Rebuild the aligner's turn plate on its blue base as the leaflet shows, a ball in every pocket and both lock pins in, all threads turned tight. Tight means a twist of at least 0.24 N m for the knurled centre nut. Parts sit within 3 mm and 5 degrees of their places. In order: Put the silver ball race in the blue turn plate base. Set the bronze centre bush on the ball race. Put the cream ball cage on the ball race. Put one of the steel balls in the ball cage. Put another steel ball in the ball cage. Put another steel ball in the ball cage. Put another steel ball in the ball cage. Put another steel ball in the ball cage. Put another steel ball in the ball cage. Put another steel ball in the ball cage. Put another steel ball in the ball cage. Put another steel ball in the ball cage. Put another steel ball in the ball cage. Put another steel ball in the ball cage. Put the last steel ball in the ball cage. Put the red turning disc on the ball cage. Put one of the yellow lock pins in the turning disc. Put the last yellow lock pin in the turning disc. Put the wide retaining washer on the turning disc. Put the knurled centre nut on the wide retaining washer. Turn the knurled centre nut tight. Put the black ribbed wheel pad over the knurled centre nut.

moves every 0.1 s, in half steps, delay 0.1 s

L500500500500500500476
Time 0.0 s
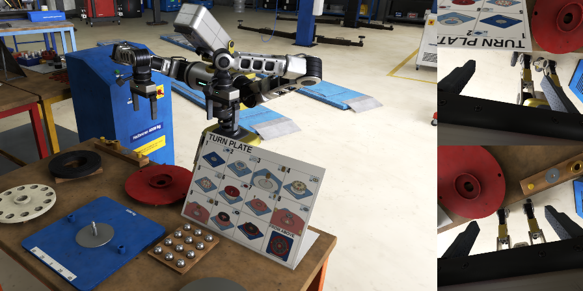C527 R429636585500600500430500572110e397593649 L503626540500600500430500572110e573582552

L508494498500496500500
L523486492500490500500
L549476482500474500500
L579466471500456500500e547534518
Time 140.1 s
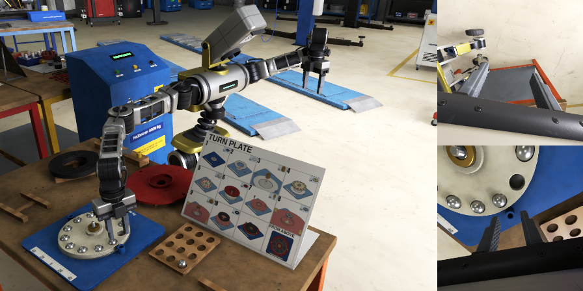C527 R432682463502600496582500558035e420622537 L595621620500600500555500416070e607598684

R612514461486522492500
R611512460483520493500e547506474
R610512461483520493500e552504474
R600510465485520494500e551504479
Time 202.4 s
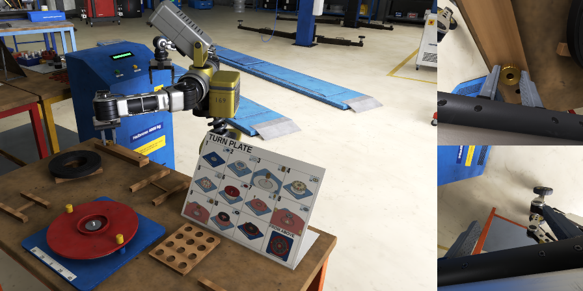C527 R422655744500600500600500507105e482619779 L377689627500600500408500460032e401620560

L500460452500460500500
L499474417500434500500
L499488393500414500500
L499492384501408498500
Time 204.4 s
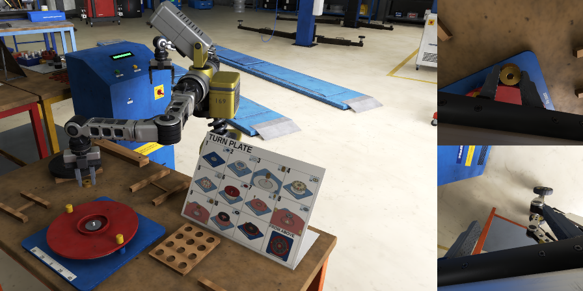C527 R422655744499600500600501507105e482619779 L389676520500600501593500536032e461623522

L542492395498406499500e518510501
L543492396500406500500
L543494396498408499500
L542498398498410499500
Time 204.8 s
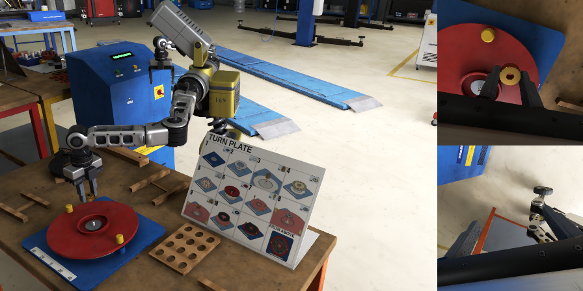C527 R422655744499600500600501507105e482618779 L398675497500600501547499588032e465624522

L532508417498428499500
L520526449497456501500
L508530477497480501500
L501518494
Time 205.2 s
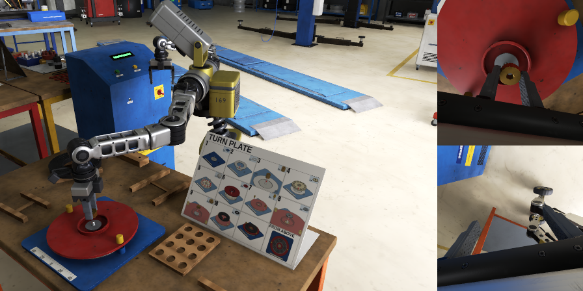C527 R422655744499600500600500507105e482618779 L405677480500600501497500600032e464623522

L497504501500500500500
hold
hold
hold
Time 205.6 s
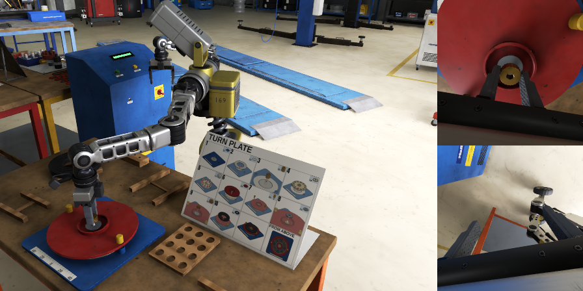C527 R422655744499600500600501507105e482618779 L405679479500600500494500600032e463623522

L500500500
L500502500
L500506500
L500508500
L500510500
L500510500
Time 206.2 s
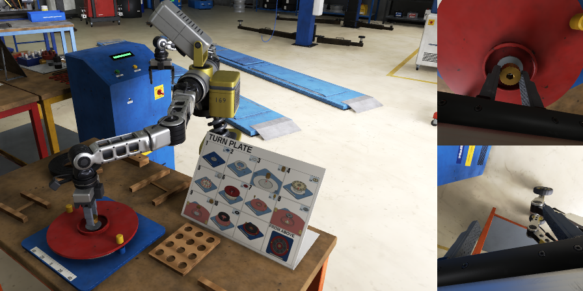C527 R422655744499600500600500507105e482618779 L405681479500600500494500600032e463623522

L500510500
hold
hold
L497502501500512500500
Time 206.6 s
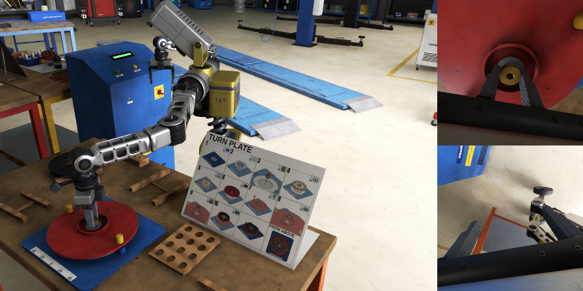C527 R422655744499600500600501507105e482618779 L405682479500600500494500600032e463623522

L497502501500532500500
L497502501500566500500e499508502
L497502501500596500500
L497502501500610500500
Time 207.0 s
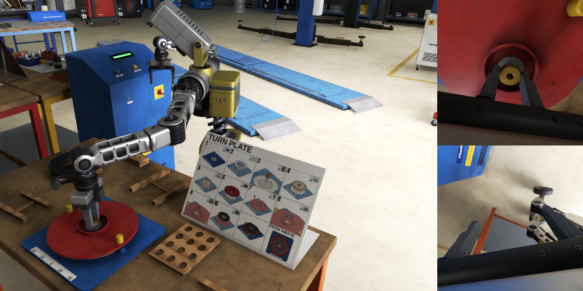C527 R422655744499600500600501507105e482618779 L405682479501600500519500598032e463624522

L499502502500614500500
L499502502500614500500
L499502502500614500500e500504500
L499502502500614500500
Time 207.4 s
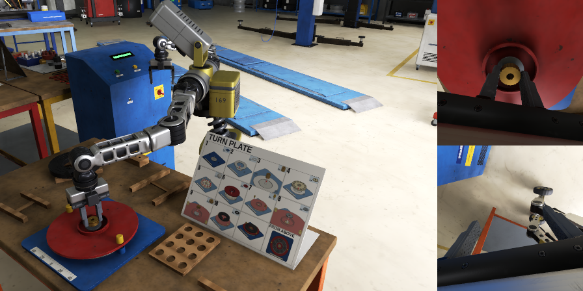C527 R422655744499600500600501507105e482618779 L405682479500600500585500553032e463623522

L499502502500614500500
L499502502500614500500
L499502502500614500500e500504500
L499502502500614500500
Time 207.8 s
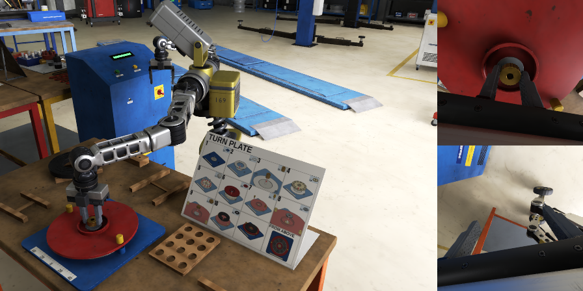C527 R422655744499600500600501507105e482618779 L405682479500600499596500473032e463623522

L499502502500614500500
L499502502500614500500
L499502502500614500500e502502501
L499502502500614500500
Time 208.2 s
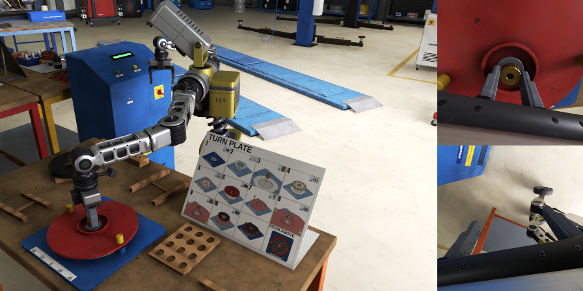C527 R422655744499600500600501507105e482619779 L405682479500600500535500406032e464623522

L499502502500614500500
L499502502500614500500
L499502502500614500500e497504501
L499502502500614500500
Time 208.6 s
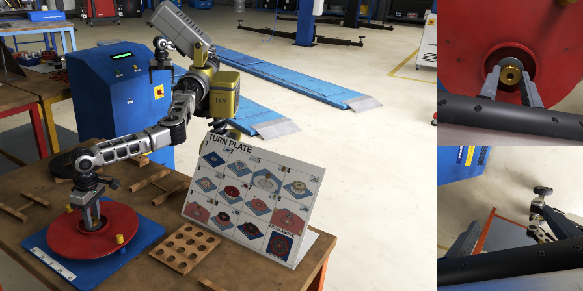C527 R422655744499600500600501507105e482619779 L405682479500600500463500407032e463623522

L499502502500614500500
L500502500500614500500
L499502502500612500500e499506502
L497502501500612500500
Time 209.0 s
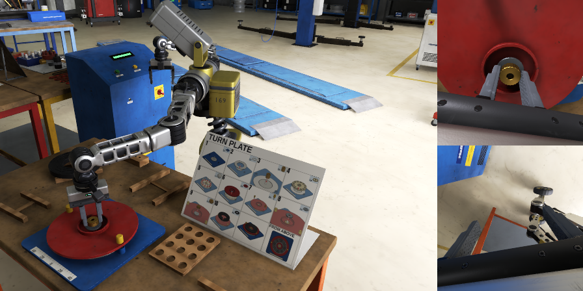C527 R422655744499600500600501507105e482618779 L405682479500600500403500475032e463624522

L497502501500614500500
L497502501500614500500
L497502501500606500500
L497502501500566500500
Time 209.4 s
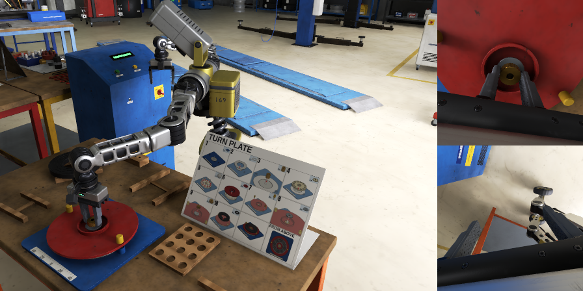C527 R422655744499600500600501507105e482618779 L405682479500600500411500546032e463623522

L497502501500524500500
hold
hold
L500500500
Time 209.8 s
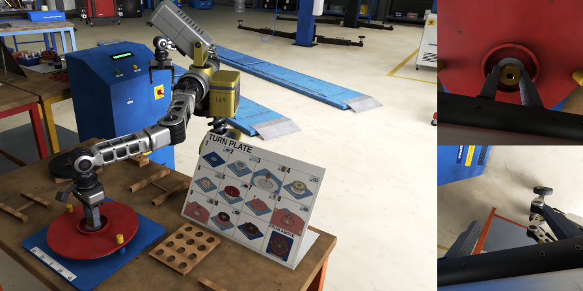C527 R422655744499600500600501507105e482618779 L405682479500600500428500570032e463623522

hold
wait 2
L497500501500488500511
L497502501500468500500
L498502499500432500500
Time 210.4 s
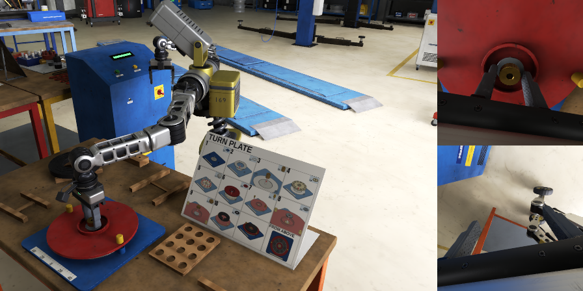C527 R422655744499600500600501507105e482618779 L405683479500600500421500562043e463623522

L500502500500400500500
L502500501500386500500
L502500501500382500500e503506502
L501500498500382500500
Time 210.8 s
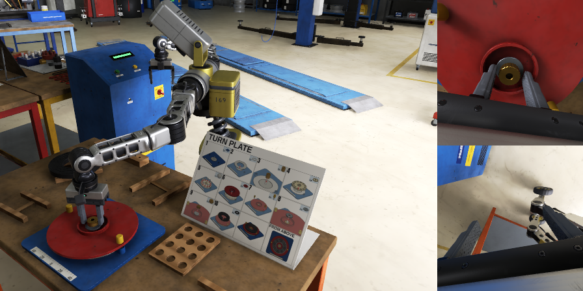C527 R422655744499600500600501507105e482618779 L405683479500600500400500498043e463622522

L498500499500382500500
L500500500500382500500
L500500500500382500500
L500500500500382500500e502502501
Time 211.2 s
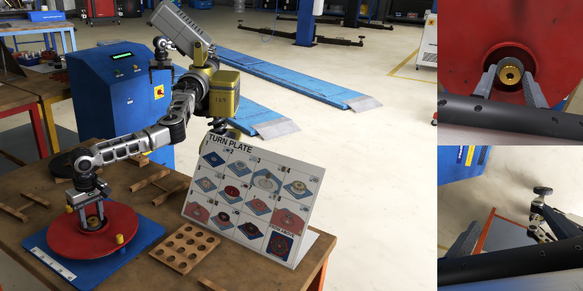C527 R422655744499600500600500507105e482618779 L405683479500600500438500422043e463622522

L500500500500382500500
L500500500500382500500
L500500500500382500500e502502501
L500500500500382500500
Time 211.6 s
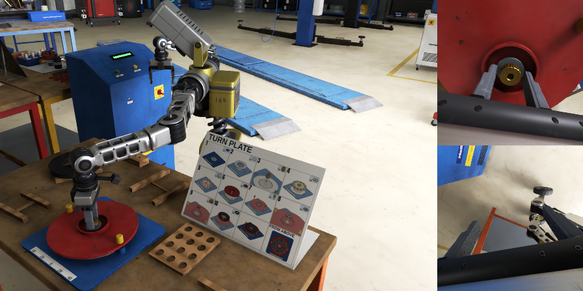C527 R422655744499600500600501507105e482618779 L405683479500600500521500402043e463622522

L500500500500382500500
L500500500500382500500
Re499500502 L500500500500382500500e500504500
L500500500500382500500
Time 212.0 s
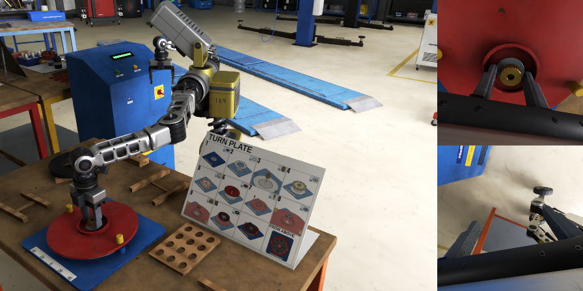C527 R422655744499600500600501507105e482619779 L405683479500600500589500453043e463622522

L500500500500382500500
L500500500501382498500
L500500500500382500500e497502501
L500500500500382500500
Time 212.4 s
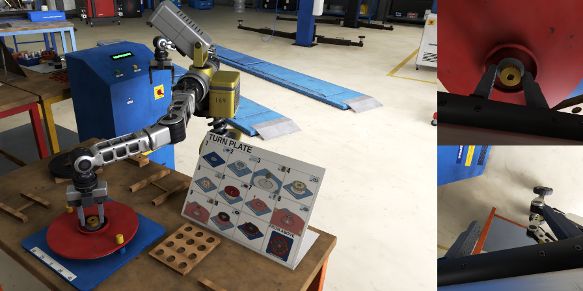C527 R422655744500600500600500507105e482619779 L405683479500600500592500538043e463622522

L500500500500382500500
L500500500500382500500e499502502
L500500500500382500500
L500500500500382500500
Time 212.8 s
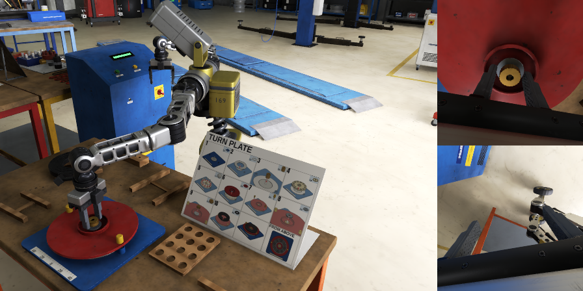C527 R422655744499600500600500507105e482619779 L405683479500600500529500596043e463622522

L500500500500390500500
L499500502502432501500
L500500500502474501500
L500500500500496500500
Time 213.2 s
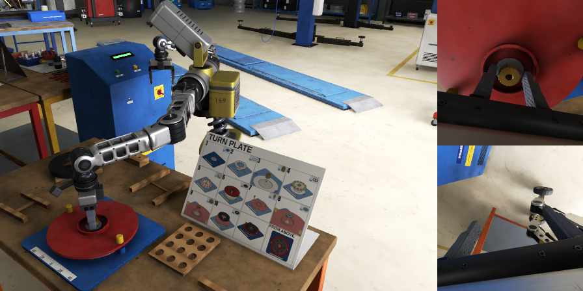C527 R422655744499600500600500507105e482619779 L405683479500600500467500594043e463622522

L500500500
L500500500500504500460
L501500498500514500460e501506503
L499500502500532500467
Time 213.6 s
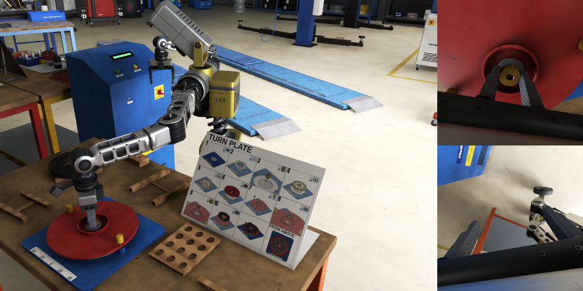C527 R422655744499600500600500507105e482619779 L405683479500600500471500596032e463622522

L499500502500566500500
L499500502500600500500
L500500500500616500500e499502502
L500500500500618500500
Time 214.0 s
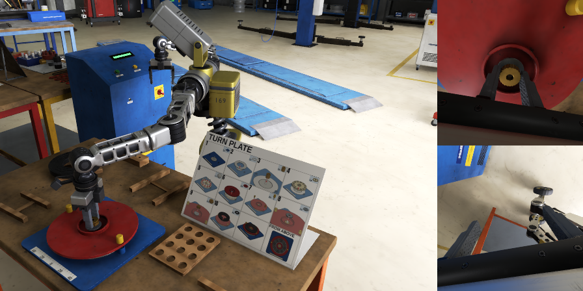C527 R422655744499600500600500507105e482619779 L405683479500600500524500597032e463622522

L500500500500618500500
L500500500500618500500
Re499500502 L500500500500618500500e500504500
L500500500500618500500
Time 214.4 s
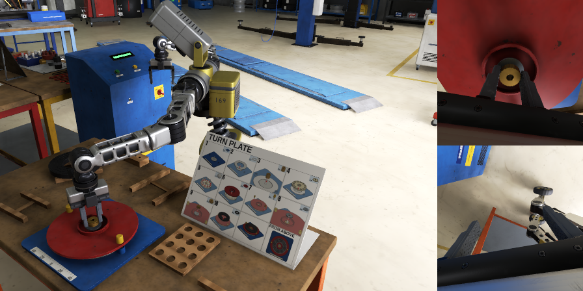C527 R422655744499600500600501507105e482619779 L405683479500600500594500533032e463622522

L498500499500618500500
L498500499500618500500
Re499500502 L498500499500618500500e502504501
L498500499500618500500
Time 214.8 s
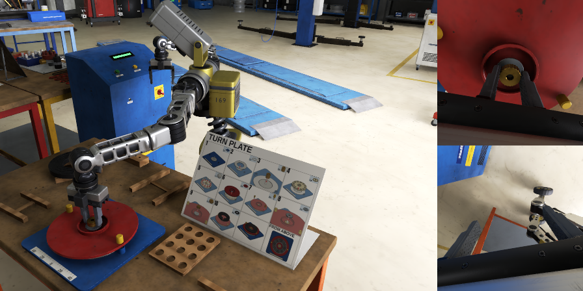C527 R422655744499600500600501507105e482619779 L405683479500600500586500449032e463623522

L498500499500618500500
L498500499499618502500
L497500501499618502500e502504501
L497500501500620500500
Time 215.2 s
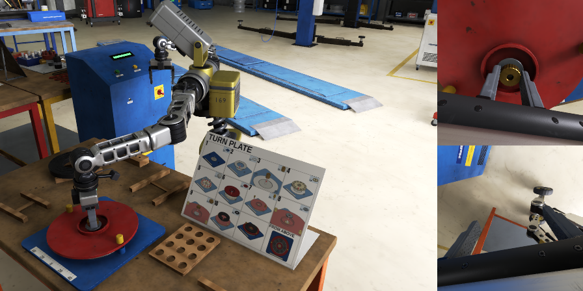C527 R422655744499600500600501507105e482619779 L406683479500600500527500404032e463622522

L497500501500620500500
L497500501499618502500
L497500501500618500500e499502502
L497500501500618500500
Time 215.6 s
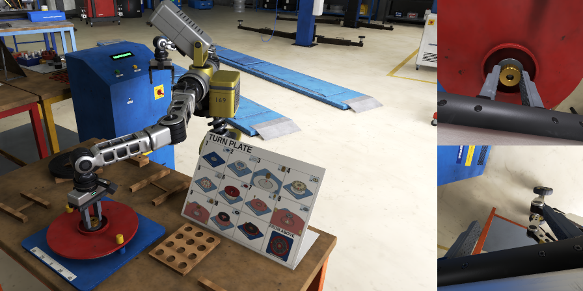C527 R422655744499600500600501507105e482619779 L406683479500600500434500425032e463623522

L496500502500618500500
L496500502500620500500
L498500503502620501500e499506502
L498500503500618500500
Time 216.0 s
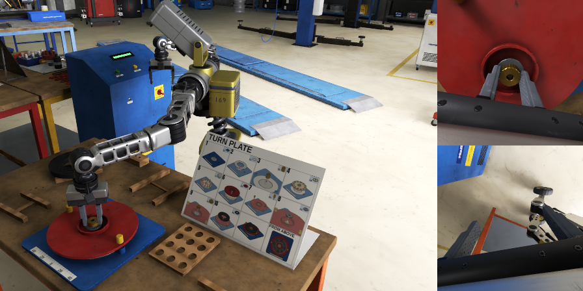C527 R422655744499600500600501507105e482619779 L405683479500600500400500492032e463622522

L498500503500618500500
L499500502502610501500
L499500502500570500500
L499500502500526500500
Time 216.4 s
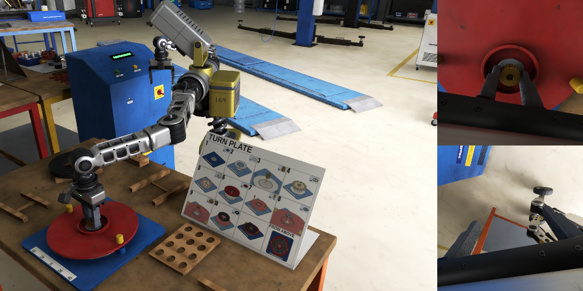C527 R422655744499600500600500507105e482619779 L405683479500600500425500567032e463622522

hold
hold
L499500502500486500511
L499500502500466500500
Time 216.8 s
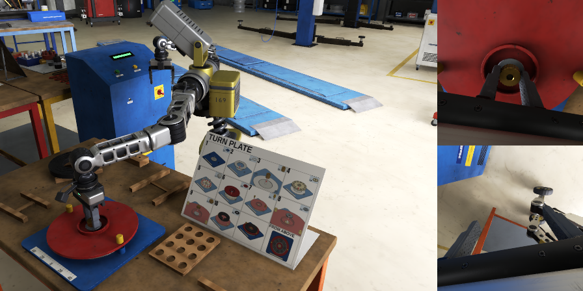C527 R422655744499600500600501507105e482619779 L405683479500600500426500568035e463622522

L499500502502432501500e499508502
L502500501502400501500
L503500499500384500500
L500500500501382498500
